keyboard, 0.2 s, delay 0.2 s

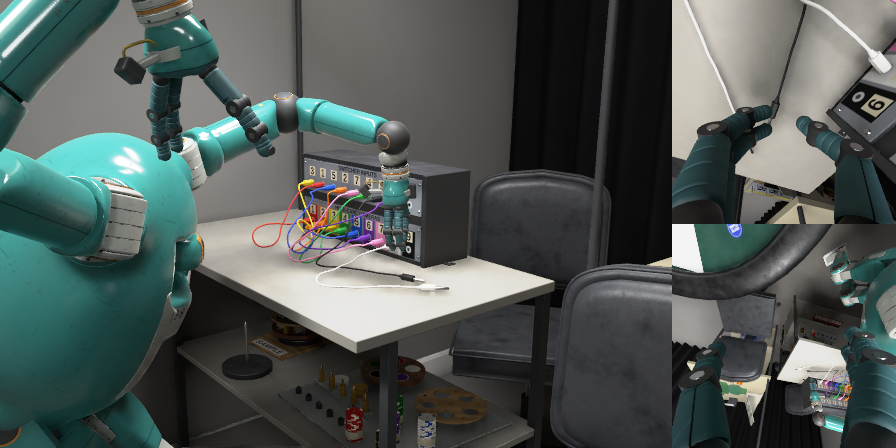R -142 98 815, 25 94 25, -83 7 56, 126, tips 0 -75 146, 12 74 147, -12 74 147. L 142 401 1528, 9 99 10, 36 -13 93, 26, tips 0 22 145, 12 -21 147, -12 -21 147. Base. Camera 490, 0 23 97, 100 0 0

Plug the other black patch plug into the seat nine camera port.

L> d2 f12 s2 k1 e2 x1
